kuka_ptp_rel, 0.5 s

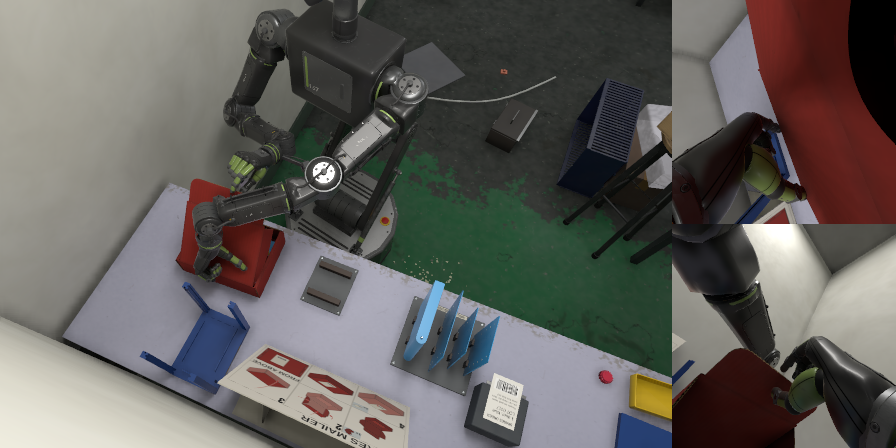R joints 27 17 -63 122 -69 -67 70, 484 -12 265, 97 2 -25, 25 2 97, 15, tips 15 26 124, 16 69 125, 6 43 74, -10 40 66, -21 39 59. L joints 81 -6 -78 32 60 -78 -21, 639 50 101, -6 58 -81, -58 64 50, 64, tips 16 5 124, 15 -103 124, 7 -43 74, -10 -40 66, -22 -39 60. Torso joints 414. Base. Camera 844 546 1280, -38 -26 -89, -58 81 1

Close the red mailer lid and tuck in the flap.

R: PTP_REL {A1 0.04, A2 -0.14, A3 0.15, A4 -2.36, A5 -0.85, A6 0.92, A7 2.23}
R: GRIP(17.8)
R: SET_thumb({thumb_x -0.9, thumb_y -2.9, thumb_z 1.1})
R: SET_index({index_x -0.9, index_y 3.1, index_z 1.1})
R: SET_middle({middle_x 0.1, middle_y -0.1, middle_z 0.5})
R: SET_ring({ring_x 0.1, ring_y 0.2, ring_z 1.0})
R: SET_little({little_x 0.3, little_y -0.4, little_z 0.9})
L: GRIP(64.0)
